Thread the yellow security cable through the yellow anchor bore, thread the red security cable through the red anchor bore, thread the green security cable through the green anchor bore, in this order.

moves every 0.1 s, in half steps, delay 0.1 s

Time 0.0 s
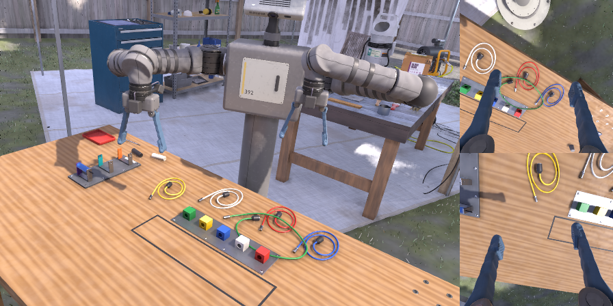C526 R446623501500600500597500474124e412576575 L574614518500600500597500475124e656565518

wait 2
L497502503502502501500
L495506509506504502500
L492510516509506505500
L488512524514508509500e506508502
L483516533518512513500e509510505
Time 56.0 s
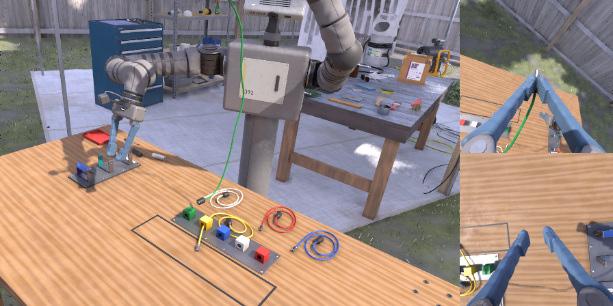C526 R423629498478592466417500556026e403585594 L495505470435549442424466556000e587540512

R392466580500506500500 L383500575507506514500
R391464578500506500500 L382500573508506512500
R391466578502506501500 L382500573510506513500
R391464578499508502500 L382498573510504513500
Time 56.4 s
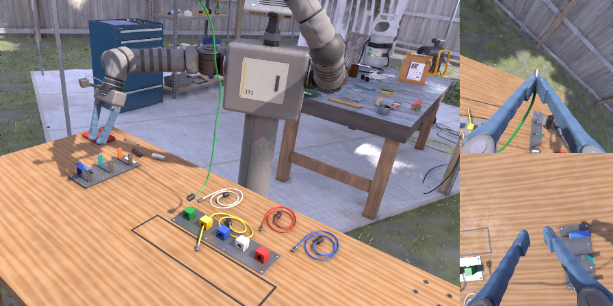C526 R404623512476591467419500559026e399582612 L474505483430547447429458556000e574538517

R392466580 L383500575508504515500
R391464578499506502500 L385504573508504515500
R392466577499506502500 L385512573510506513500
R403468570499506502500 L389526571513506513500e439504535
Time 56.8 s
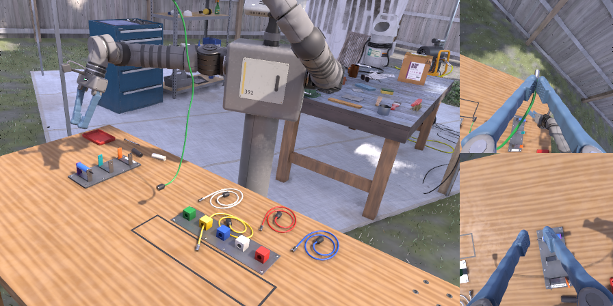C526 R388617524475591467421501562026e398579624 L457506494426544450433450555000e565537523

R419474560502506501500 L397544568514506514500e457508524
R446482541 L409564562517506514500e478514508
R469490521 L424582554518506513500e487530494
R488496508 L436598549519506511500e488550483
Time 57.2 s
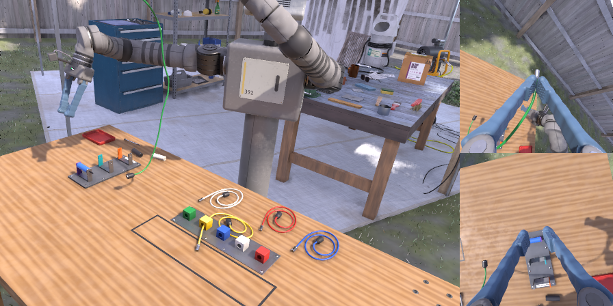C526 R375613533474591468423500564026e398577634 L439514506421543456439440552000e556538528

L450608542518504510500
L465614533515502507500
L481616523511498506500
L494616516507494504500
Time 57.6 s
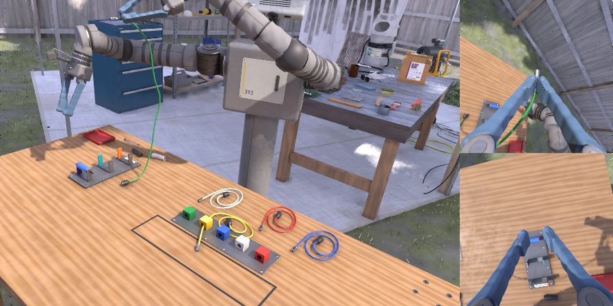C526 R374613534473591468423500564026e398577635 L431535513418542462444431546000e554551523

L505616509504492501500
L511616506501490498500
L515616504501490498500
L515610504501490498500
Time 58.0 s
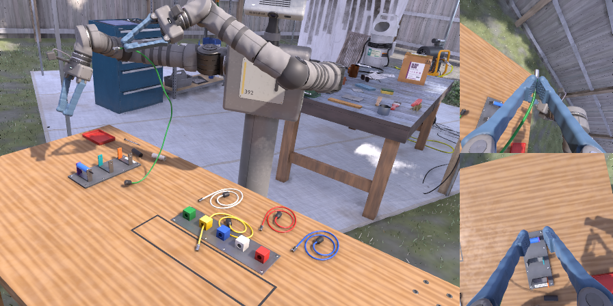C526 R374613534473591468423500564026e398577635 L432552514419542459442430543000e556560519

L515600504501492498500
L510584503500492500500
L507566504
L506544502501496498500
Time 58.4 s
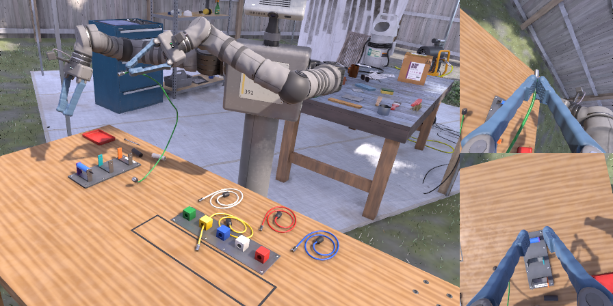C526 R374613534473591468423500564026e398577635 L434571515421542454440430539000e559571516

hold
hold
hold
hold
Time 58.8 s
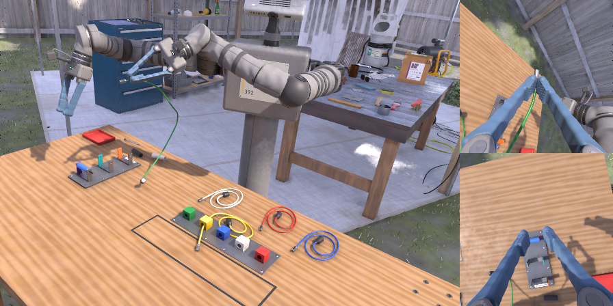C526 R374613534473591468423500564026e398577635 L435573515422542454439430538000e559572516

hold
hold
hold
hold
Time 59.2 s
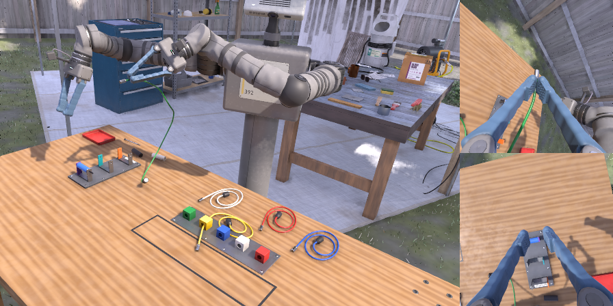C526 R374613534473591468423500564026e398577635 L435573515422543454439430538000e559572516

hold
hold
L514504483497498497500
L532506462495496496500
